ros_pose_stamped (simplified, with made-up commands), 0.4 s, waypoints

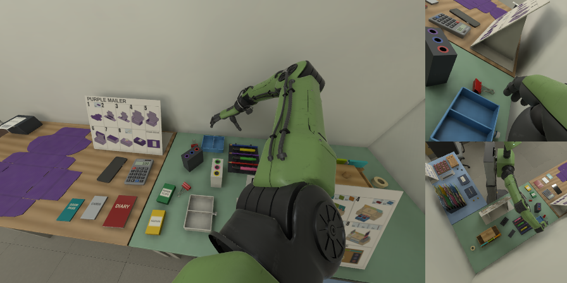R 444 -557 122, -4 6 -100, 87 50 -1, 96, tips 15 -32 111, 21 125 112, 4 125 113, -13 126 108. Base. Head -49 46. Camera 104 -61 638, 46 -52 -72, -75 -66 0
pose: {position: {x: 0.4437, y: -0.5570, z: 0.1225}, orientation: {x: -0.502, y: -0.864, z: -0.016, w: 0.032}}
gripper: {position: 0.0960}
thumb: {thumb_x: 0.0152, thumb_y: -0.0318, thumb_z: 0.1112}
index: {index_x: 0.0212, index_y: 0.1248, index_z: 0.1115}
middle: {middle_x: 0.0041, middle_y: 0.1252, middle_z: 0.1127}
ring: {ring_x: -0.0129, ring_y: 0.1257, ring_z: 0.1083}
base: {forward: 0.0000, left: 0.0000, turn_left: 0.000}
head: {pan: -0.851, tilt: 0.800}

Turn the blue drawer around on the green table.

pose: {position: {x: 0.4427, y: -0.5583, z: 0.1222}, orientation: {x: -0.502, y: -0.864, z: -0.017, w: 0.032}}
thumb: {thumb_x: 0.0152, thumb_y: -0.0322, thumb_z: 0.1114}
index: {index_x: 0.0211, index_y: 0.1243, index_z: 0.1118}
middle: {middle_x: 0.0041, middle_y: 0.1262, middle_z: 0.1125}
ring: {ring_x: -0.0129, ring_y: 0.1256, ring_z: 0.1083}
base: {forward: 0.0000, left: 0.0000, turn_left: 0.079}
